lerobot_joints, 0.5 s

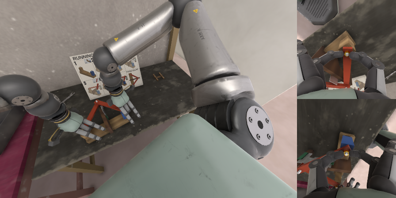R joints 119 30 -117 123 -67 14 -10, 433 -127 111, 0 0 -100, -98 -18 0, 11, tips 0 -15 129, 23 101 130, 0 13 131, -23 100 132. L joints 112 25 -111 115 -71 13 40, 457 91 100, 0 0 -100, 76 65 0, 13, tips 0 16 129, 23 -103 129, 0 -14 132, -23 -103 129. Torso joints 687. Base. Camera 113 -48 586, 48 -39 -79, -63 -78 0
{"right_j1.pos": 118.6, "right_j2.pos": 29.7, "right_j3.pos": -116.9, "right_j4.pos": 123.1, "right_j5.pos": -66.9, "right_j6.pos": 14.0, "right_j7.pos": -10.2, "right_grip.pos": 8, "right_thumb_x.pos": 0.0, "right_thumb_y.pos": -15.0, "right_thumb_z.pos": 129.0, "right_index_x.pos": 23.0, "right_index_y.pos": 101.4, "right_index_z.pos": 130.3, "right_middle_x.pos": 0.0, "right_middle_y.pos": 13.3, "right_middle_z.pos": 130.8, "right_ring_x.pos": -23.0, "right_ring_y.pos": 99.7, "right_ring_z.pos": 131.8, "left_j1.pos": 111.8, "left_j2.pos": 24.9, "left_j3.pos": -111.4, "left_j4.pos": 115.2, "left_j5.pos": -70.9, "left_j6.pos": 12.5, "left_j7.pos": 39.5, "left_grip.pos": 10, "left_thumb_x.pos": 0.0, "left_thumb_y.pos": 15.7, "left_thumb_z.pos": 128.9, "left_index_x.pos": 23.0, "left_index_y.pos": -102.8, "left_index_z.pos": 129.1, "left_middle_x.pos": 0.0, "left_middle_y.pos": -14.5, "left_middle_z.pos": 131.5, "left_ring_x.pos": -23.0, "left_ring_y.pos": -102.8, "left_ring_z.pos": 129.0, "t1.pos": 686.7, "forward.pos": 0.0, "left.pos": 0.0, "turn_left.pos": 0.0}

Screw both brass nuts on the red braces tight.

{"right_j1.pos": 117.3, "right_j2.pos": 30.0, "right_j3.pos": -115.1, "right_j4.pos": 122.9, "right_j5.pos": -68.7, "right_j6.pos": 13.6, "right_j7.pos": 8.7, "right_grip.pos": 0, "right_thumb_x.pos": 0.0, "right_thumb_y.pos": 10.4, "right_thumb_z.pos": 107.8, "right_index_x.pos": 23.0, "right_index_y.pos": 93.9, "right_index_z.pos": 136.7, "right_middle_x.pos": 0.0, "right_middle_y.pos": -23.5, "right_middle_z.pos": 93.7, "right_ring_x.pos": -23.0, "right_ring_y.pos": 93.3, "right_ring_z.pos": 136.5, "left_j1.pos": 113.4, "left_j2.pos": 24.6, "left_j3.pos": -113.4, "left_j4.pos": 115.5, "left_j5.pos": -68.8, "left_j6.pos": 13.3, "left_j7.pos": 20.6, "left_grip.pos": 0, "left_thumb_x.pos": 0.0, "left_thumb_y.pos": -10.5, "left_thumb_z.pos": 108.1, "left_index_x.pos": 23.0, "left_index_y.pos": -93.6, "left_index_z.pos": 136.1, "left_middle_x.pos": 0.0, "left_middle_y.pos": 23.9, "left_middle_z.pos": 91.2, "left_ring_x.pos": -23.0, "left_ring_y.pos": -94.6, "left_ring_z.pos": 135.9, "t1.pos": 686.3, "forward.pos": 0.0, "left.pos": 0.0, "turn_left.pos": 0.0}
